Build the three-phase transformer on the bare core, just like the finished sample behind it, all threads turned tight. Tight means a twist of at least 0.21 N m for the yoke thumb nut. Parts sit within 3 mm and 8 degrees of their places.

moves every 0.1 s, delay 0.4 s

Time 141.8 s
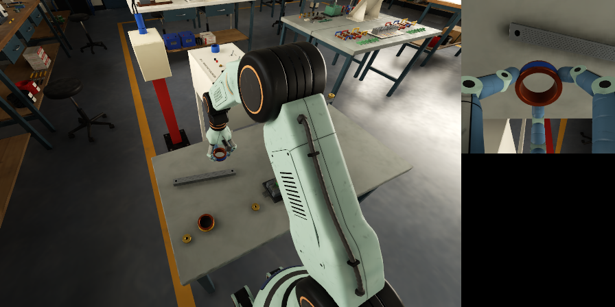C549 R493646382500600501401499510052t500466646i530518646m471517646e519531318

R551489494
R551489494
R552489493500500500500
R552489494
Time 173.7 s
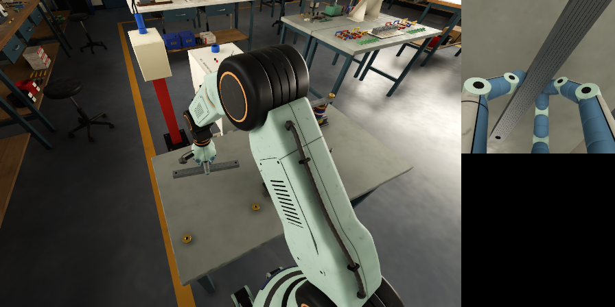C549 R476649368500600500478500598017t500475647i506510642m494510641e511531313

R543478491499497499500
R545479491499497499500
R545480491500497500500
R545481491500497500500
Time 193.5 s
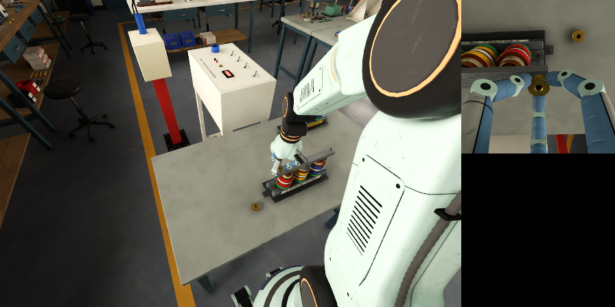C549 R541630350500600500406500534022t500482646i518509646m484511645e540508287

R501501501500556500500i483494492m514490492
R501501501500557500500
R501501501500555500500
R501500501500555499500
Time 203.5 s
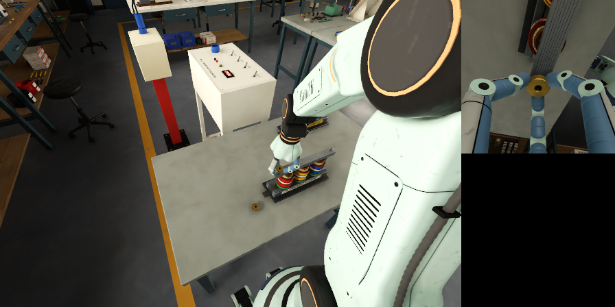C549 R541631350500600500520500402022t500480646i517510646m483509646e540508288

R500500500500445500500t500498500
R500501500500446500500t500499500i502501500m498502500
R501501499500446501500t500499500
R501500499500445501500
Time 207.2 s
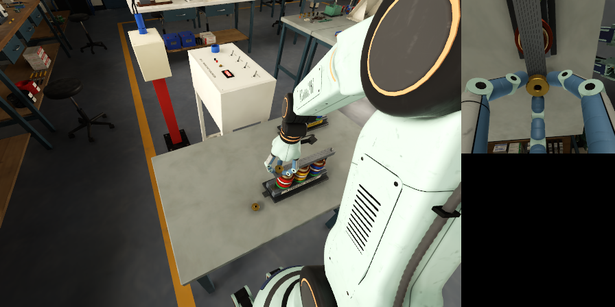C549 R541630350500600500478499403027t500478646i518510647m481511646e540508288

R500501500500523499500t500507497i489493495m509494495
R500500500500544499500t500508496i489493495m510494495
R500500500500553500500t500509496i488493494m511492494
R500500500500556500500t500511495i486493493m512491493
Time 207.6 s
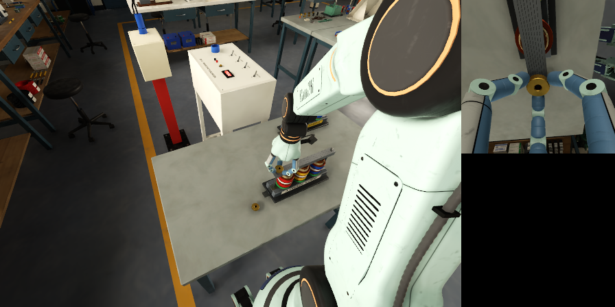C549 R541630350500600500476500403024t500480646i518510646m483510646e540508288

R500500500500556499500t500512494i484492492m514490492
R500500500500555499500i484491491m514489491
R501499500500556500500t500512494
R501499500500555500500i484491492
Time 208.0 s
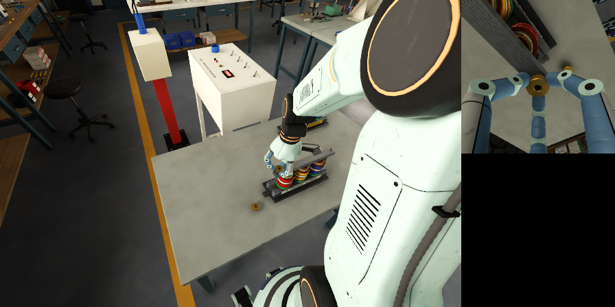C549 R541631350500600500417500445022t500481646i517510646m484510646e540508288

R500499500500555500500
R500499500500557500500
R501499500500556500500
R501499499499556500500
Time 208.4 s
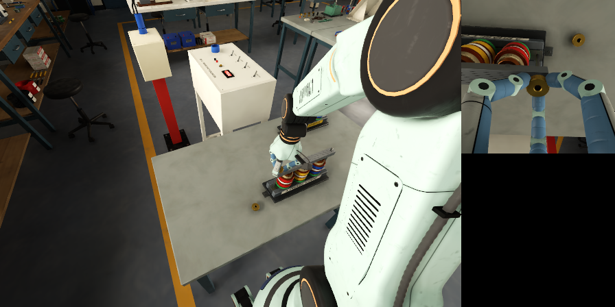C549 R541631350500600500403500523022t500481646i516510646m484510645e540508288

R500499499499556500500
R500499499500556499500
R500499499500555499500
R500499499500555500500m513488492
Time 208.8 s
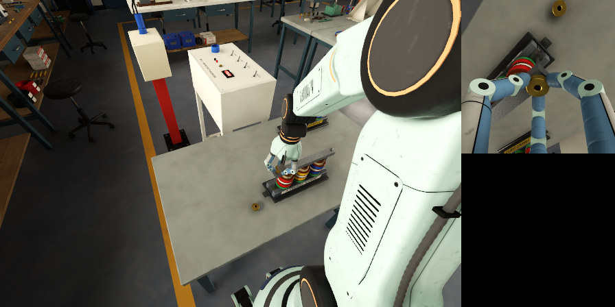C549 R541631350500600500453500588022t500481646i516510646m484510645e540508288

R500499499500555500500
R500499499500556500500
R500499499499556500500
R500499499499556500500
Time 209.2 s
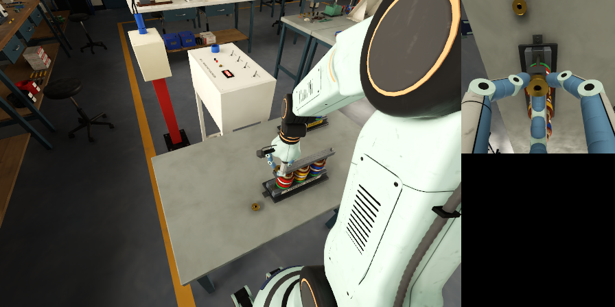C549 R541631350500600500534500594022t500481646i516510646m484510645e540508288

R500499499500555499500
R499499499500555499500
R499499499500555500500
R500499500500555500500
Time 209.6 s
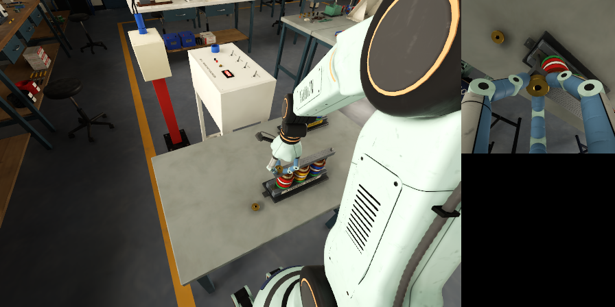C549 R541631350500600500593500537022t500481646i516510646m484509646e540508288

R499499500500556500500i485490491
R499499500500556500500
R499499500500556500500
R499499500500552500500
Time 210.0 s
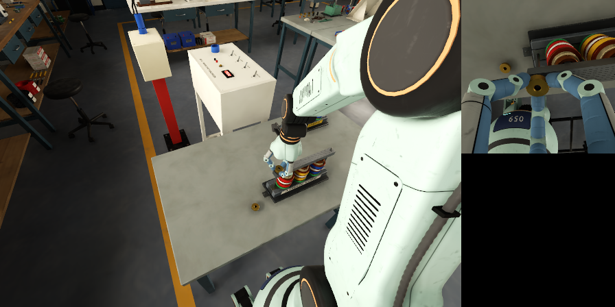C549 R541631350500600500590500456022t500480646i516510646m484509646e540508288

R499499500500532500500
hold
R500499501500502500500
hold
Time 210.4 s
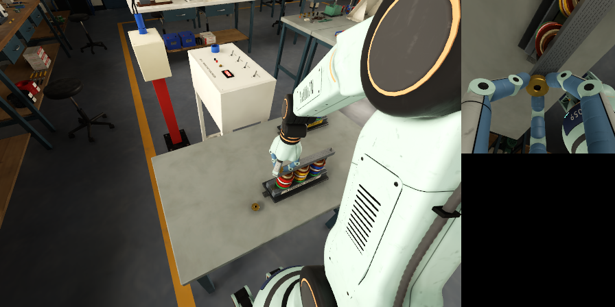C549 R541631350500600500530500405022t500480646i516510646m484509646e540508288

Rt500510496i489492494m510491494
R499499501500498500500t500503498i496497498m503497498
R499499501500492500500t500499500i501500500m499500500
R500499500500474500500t500497500i502501500m497502500
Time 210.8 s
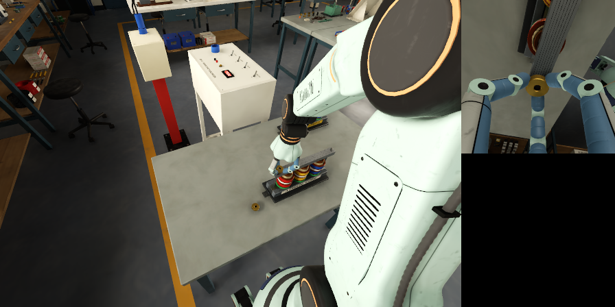C549 R541631350500600500519500402022t500480646i516510646m484509646e540508288

R500499500500455500500t500496500i503502500m497502500
R500500500500446500500
R500500500500445501500t500498500i503502500m498501500
R500500500500445501500i503501500m498501500
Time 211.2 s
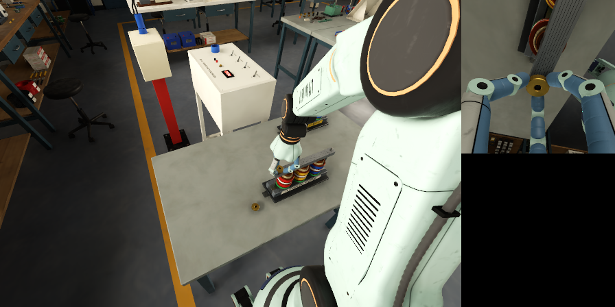C549 R541631350500600500537500407026t500479646i518511646m482510646e540508288

R500500500500445500500t500499500m498502500
R500500500500445500500t500498501
R500500500500444501500m498501501
R500500500500444501500
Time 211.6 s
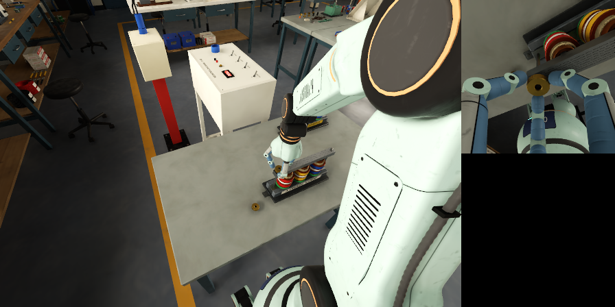C549 R541630350500600500593500463032t500475646i521513646m479511646e540508288

R500500500500444500500
R500500500500445500500
R500500500500444501500
R500500500500445501500
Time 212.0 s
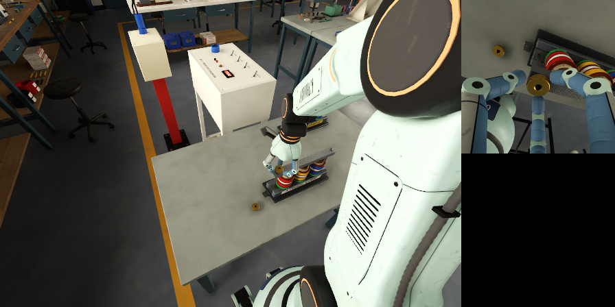C549 R541630350500600500590500544036t500474647i522513646m477513647e540508288

R500500500500445500500
R500500500500445500500
R500500500500444501500
R500500500500444501500
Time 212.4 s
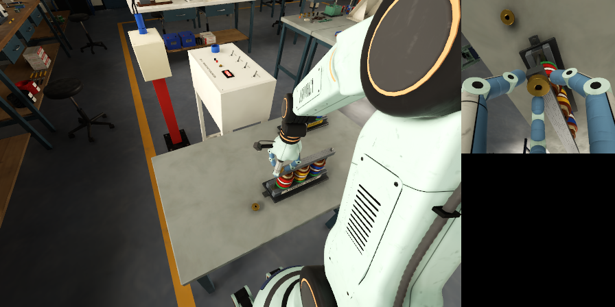C549 R541630350500600500528500596037t500473647i522513646m477513647e540508288

R500500500500445500500
R500500500500444500500
R500500500500445500500
R500500500500445501500
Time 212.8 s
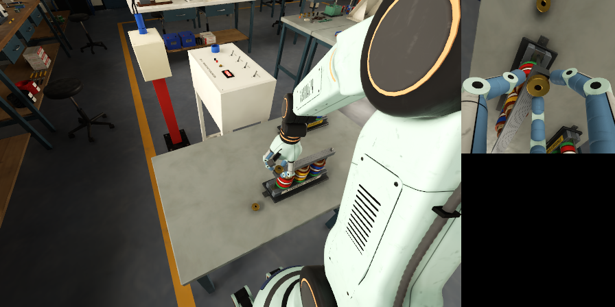C549 R541630350500600500448500586037t500473647i522513646m477513647e540508288

R500500500500445501500
R500500500501445500500
R500500500501445500500
R500500500500445500500
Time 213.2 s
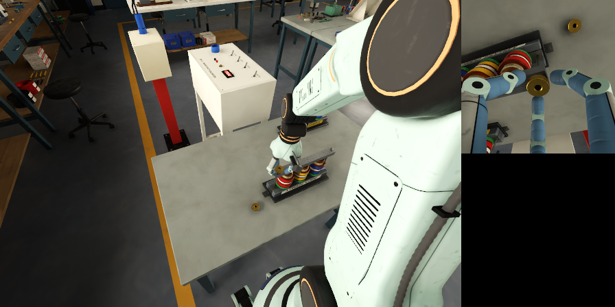C549 R541630350500600500402500519037t500473647i522513646m477513647e540508288

R500500500500446500500
R500500500500446501500
R500500500500448501500
R500500500500467500500
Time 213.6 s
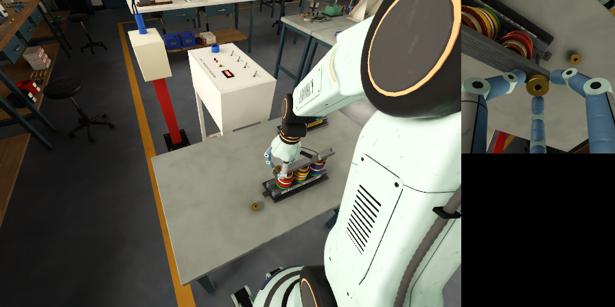C549 R541630350500600500421500439037t500473647i522513646m477513647e540508288

hold
R500500500500498500500
hold
hold
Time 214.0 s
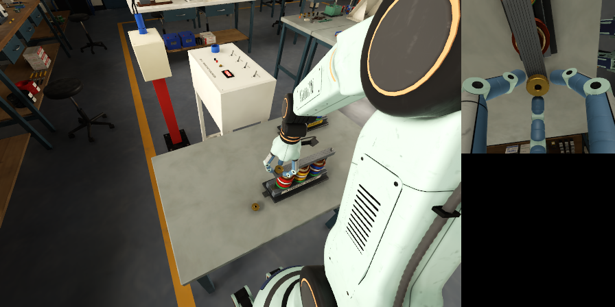C549 R541630350500600500476500403037t500473647i522513646m477513647e540508288

Rt500505500i496498501m505498500
hold
Rt500506500i496498500m505497500
Rt500506500i495497500m505497500
Rt500502499i497498499m502498499
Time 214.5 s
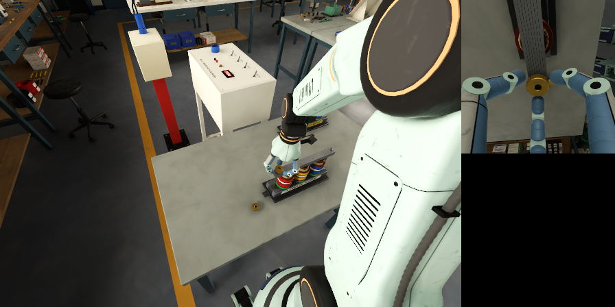C549 R541630350500600500478500402036t500474647i522513646m477513647e540508288

Rt500506497i492495496m507496496
Rt500511494i486492492m513492492
Rt500514493i483490490m517491490
R500499500500504500500i484491491
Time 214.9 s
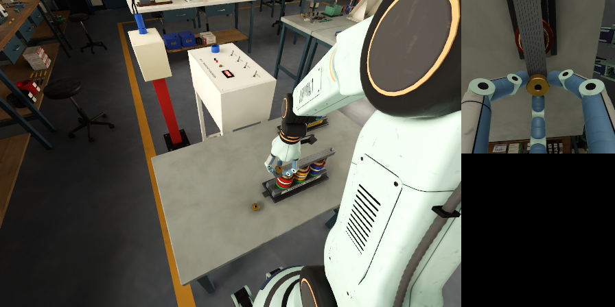C549 R541630350500600500478500402025t500479647i518510647m482510647e540508288

R500499500500523500500m515491492
R500499500500544500500
R500499500500554499500t500510496i486493493m512492494
R500499500500555499500t500512495i484492492m514491493
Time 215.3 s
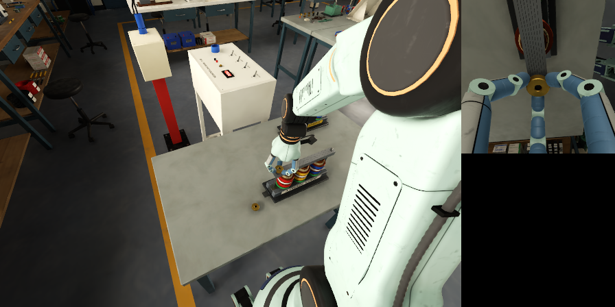C549 R541631350500600500477500403022t500480646i516509646m484509646e540508288

R500499500500556500500t500513494i483492491m515490492
R500499500500556500500
R500499500500555500500
R500499500500556500500
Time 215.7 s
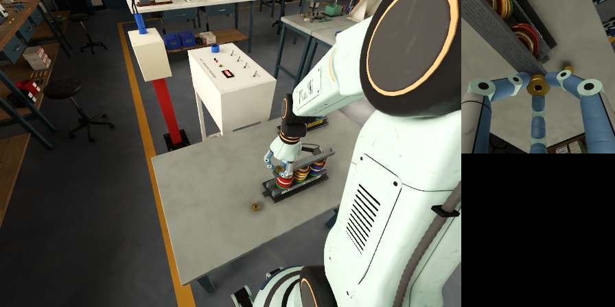C549 R541631350500600500417500444022t500480646i517509646m484510646e540508288

R500499500500556500500
R500499500499555499500
R500499500499556500500
R500499500500556500500
